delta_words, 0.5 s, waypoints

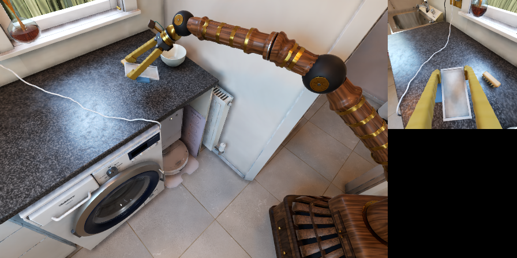R -234 680 832, -74 67 -9, -23 -13 96, 84. Camera 1712, 7 81 59, 100 -9 0

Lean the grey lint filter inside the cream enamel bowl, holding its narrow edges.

R right 12 up 39 away 138 tipnear 2 cw 29 tipleft 16 close 10
